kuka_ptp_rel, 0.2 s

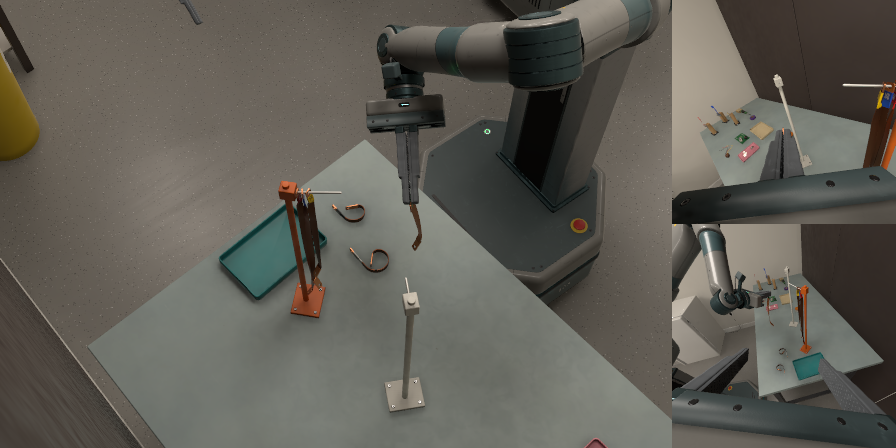R joints 79 40 -38 82 -66 96 -21, 652 -191 1303, -1 79 -61, 94 -20 -27, 128. L joints 125 17 -131 123 -108 110 143, 603 280 1201, 50 78 -37, 80 -59 -14, 2. Torso joints 774. Camera 1094 870 2474, -25 -43 -87, -82 57 -5

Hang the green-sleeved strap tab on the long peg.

L: PTP_REL {A1 1.54, A2 -2.56, A3 -1.89, A4 -2.47, A5 -4.63, A6 -0.92, A7 -6.37}
L: GRIP(0.0)
